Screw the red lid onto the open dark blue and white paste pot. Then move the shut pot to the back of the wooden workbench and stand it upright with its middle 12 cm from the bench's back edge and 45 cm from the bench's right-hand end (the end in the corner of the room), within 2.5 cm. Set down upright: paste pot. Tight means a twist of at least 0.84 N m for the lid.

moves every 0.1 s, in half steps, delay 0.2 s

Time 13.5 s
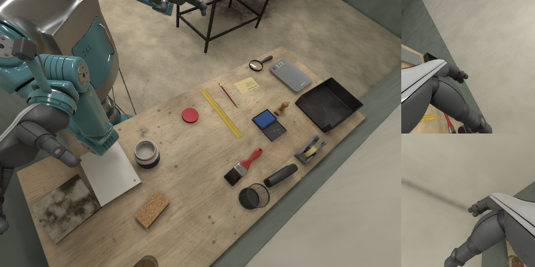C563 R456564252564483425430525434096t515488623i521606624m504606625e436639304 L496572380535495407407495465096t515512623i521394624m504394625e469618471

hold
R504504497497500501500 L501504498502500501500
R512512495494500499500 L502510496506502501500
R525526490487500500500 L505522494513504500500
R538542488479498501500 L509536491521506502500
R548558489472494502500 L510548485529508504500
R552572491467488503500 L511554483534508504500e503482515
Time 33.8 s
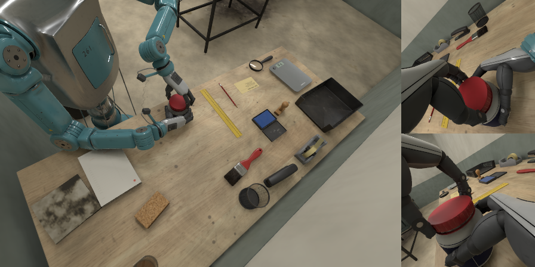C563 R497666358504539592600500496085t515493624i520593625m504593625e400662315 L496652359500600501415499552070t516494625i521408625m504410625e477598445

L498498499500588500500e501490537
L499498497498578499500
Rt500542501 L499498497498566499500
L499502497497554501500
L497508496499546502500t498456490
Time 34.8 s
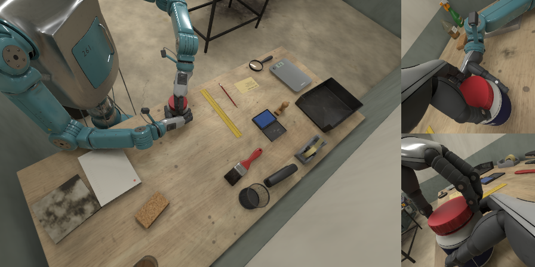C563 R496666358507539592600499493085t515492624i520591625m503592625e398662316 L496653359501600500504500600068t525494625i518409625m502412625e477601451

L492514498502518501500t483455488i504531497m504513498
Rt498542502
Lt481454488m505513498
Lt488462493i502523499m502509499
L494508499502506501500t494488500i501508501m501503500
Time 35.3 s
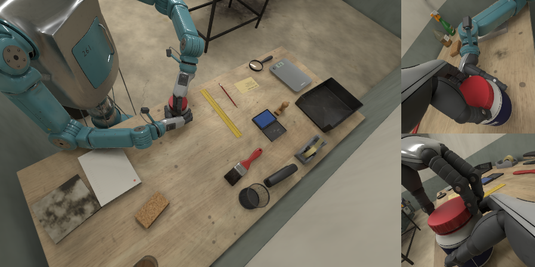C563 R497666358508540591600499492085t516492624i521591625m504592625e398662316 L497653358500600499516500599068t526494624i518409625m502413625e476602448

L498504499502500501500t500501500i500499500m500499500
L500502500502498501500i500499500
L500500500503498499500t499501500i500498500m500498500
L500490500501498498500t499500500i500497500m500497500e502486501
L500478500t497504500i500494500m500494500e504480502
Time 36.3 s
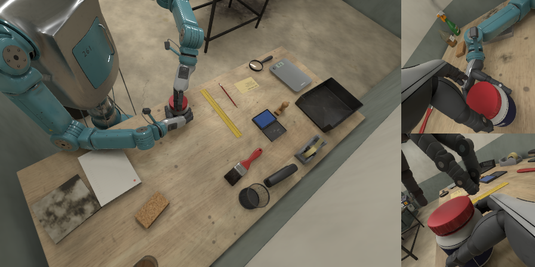C563 R497666358504539592600501495085t513492624i521592625m505592626e400662315 L497642360503600498510502599096t517512623i520396625m503396625e477596452

R506448471501512498500t504541502 L515476566481478479500
R509450455500520500500 L516480574480478478500t499499500m501500500e479492606
R513460439500528500500 L516480574480478478500
R517476423500532500500t505541502m500482498 L515480568481478479500
R517488414500536500500 L513484563482478482500
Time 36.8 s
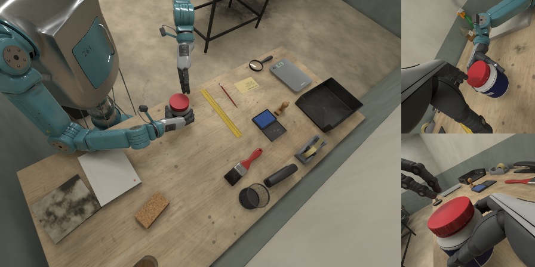C563 R499656350516539591599500483085t512492624i521592625m505592626e399661313 L502635375520597486494516599096t515512623i521396625m504394625e475594472

R520494409501538498500t506541502 L511488548487484486500i501498499
R520498409501538498500 L506492532492490489500
R520500409500538500500 L503496515
R520500409500540500500e503504520
R521498412500540500500e509504518 L500500500500500500500
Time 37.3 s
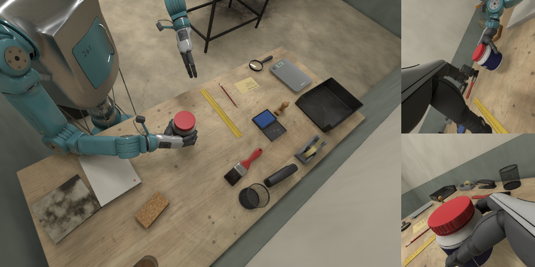C563 R505654326545539581587500451085t515492624i521592625m504592626e395661311 L505631387536591478483530594096t515512623i521398625m504394625e467596490

R521498412500538500500e508498497
R522498410500538500500e511496497
R522498410499540502500e517496497
R521498414499540502500e522498500 L500502500
R522498413498540499500e525496499
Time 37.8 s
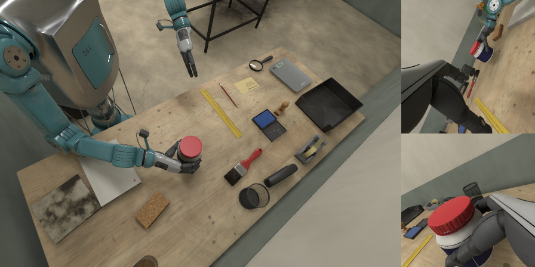C563 R512654298572539557562501421085t515492624i521592625m504592626e398661313 L505631387536591478483530594096t515512623i521398625m504394625e467596491

R523498411500540500500e530494499
R522496413500538500500e536490496
R522496413500538500500e540488496
R522498413500540500500e546486499
R524500413500540500500e550484499
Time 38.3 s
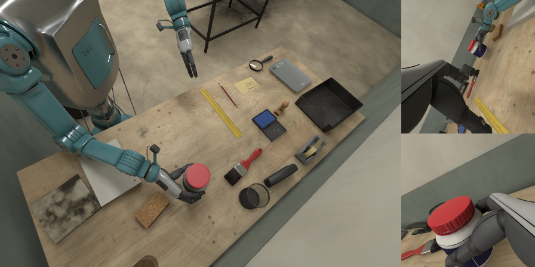C563 R519654273588539528530500405085t515492624i521592625m504592626e406659311 L505631387536591478483530594096t515512623i521398625m504394625e467596491

R525502416500538500500e552480495
R523510424499534502500e548478493
R518520435497532501500e543478495
R515530449498526499500e537482503
R512532463500518500500e531484505
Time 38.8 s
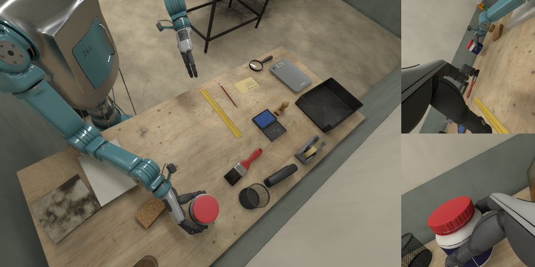C563 R524656252592539501501500400085t515492624i521592625m504592626e416655310 L505631387536591478483530594096t515512623i521398625m504394625e467596491

R508526480500512500500e520490501
R504514488500508500500e511492497
R501506494e505496496
hold
hold
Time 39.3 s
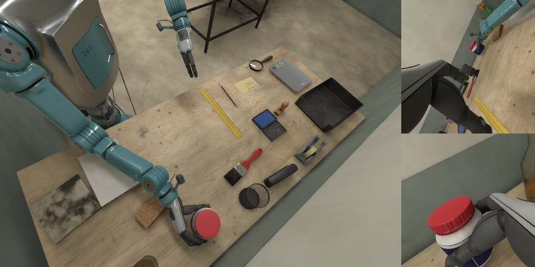C563 R527662244591539488487500401085t515492624i521592625m504592626e423651310 L505631387536591478483530594096t515512623i521398625m504394625e467596491

hold
hold
R499498502
hold
R498498504
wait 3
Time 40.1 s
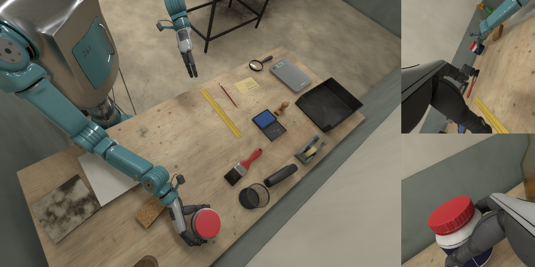C563 R527663245591539488487500401085t515492624i521592625m504592626e423651310 L505631387536591478483530594096t515512623i521398625m504394625e467596491

R501502498499500502500
R502508496
R503512495497500501500
R501514494497500501500
R500510496499500502500
R498506499
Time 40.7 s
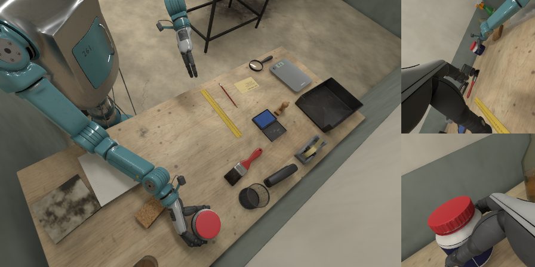C563 R527665244591540488487499401085t515492624i521592625m504592626e424651310 L505631387536591478483530594096t515512623i521398625m504394625e467596491

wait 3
Rt501536503i499469498m501485499
Rt500516503i499486500m500493500
Rt500499500i500501500m499500500
Rm500501500
Rt500499500i500501500m500502500
R501500498i500501500m500502500
Rt500499500i500503500m500503500
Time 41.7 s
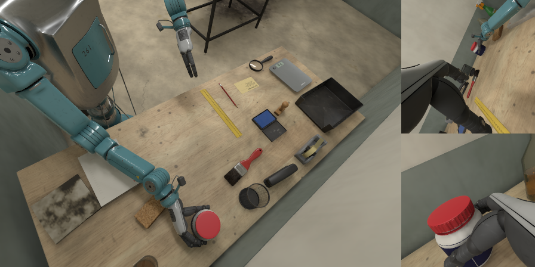C563 R527666244591540488487498401093t516487623i521595625m504594626e424651310 L505631387536591478483530594096t515512623i521398625m504394625e467596491

Rt500501500i500512498m500512499
R496500500
R490498502i500507499
R480496503i500501500m500502500
R470494505
R459488506
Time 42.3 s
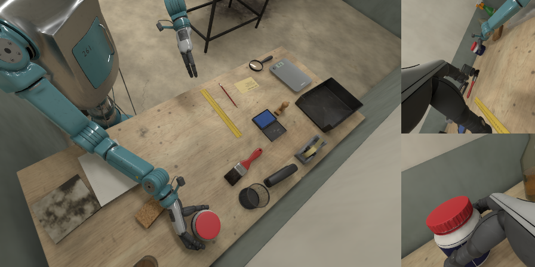C563 R526666244591540488487498401096t516488623i521607624m504606625e422652310 L505631387536591478483530594096t515512623i521398625m504394625e467596491

R449480508
R440470507e440522494
R436460507e437518490
R436448507e441514488
R439444509e448510487
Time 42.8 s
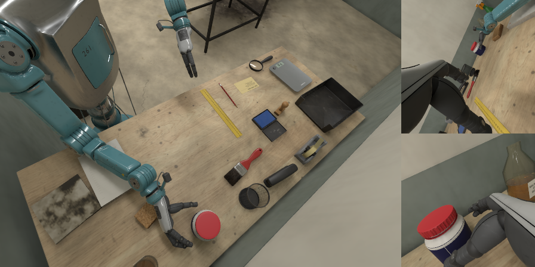C563 R512660245591540488487498401096t516488623i521606624m504606625e408658309 L505631387536591478483530594096t515512623i521398625m504394625e467596491

R453454508e462506487
R470470505e477502493
R486484502e490500497
Re496500498
hold
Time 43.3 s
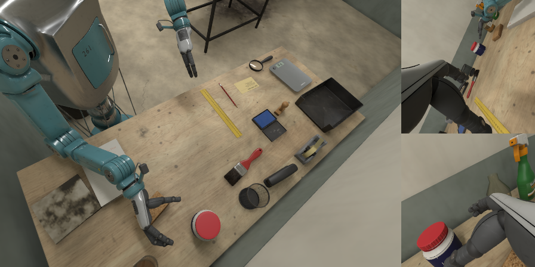C563 R500649247591540488487499401096t516488623i521606624m504606625e399659307 L505631387536591478483530594096t515512623i521398625m504394625e467596491

hold
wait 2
R501500498
hold
R501500498
hold
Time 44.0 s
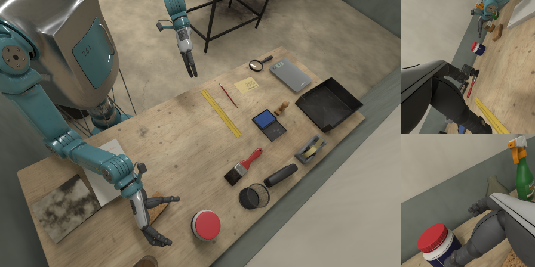C563 R500649247591540488487498401096t516488623i521606624m504606625e399659307 L505631387536591478483530594096t515512623i521398625m504394625e467596491

hold
hold
hold
hold
hold
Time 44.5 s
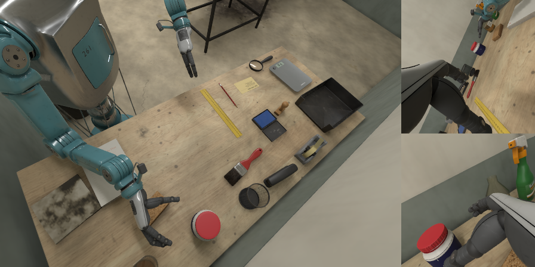C563 R500649247591540488487498401096t516488623i521606624m504606625e399659307 L505631387536591478483530594096t515512623i521397625m504394625e467596491

hold
hold
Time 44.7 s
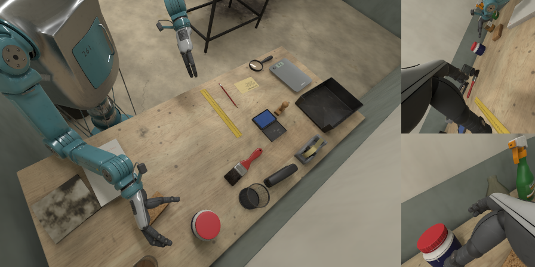C563 R500649247591540488487498401096t516488623i521606624m504606625e399659307 L505631387536591478483530594096t515512623i521397625m504394625e467596491

Li500497499
done
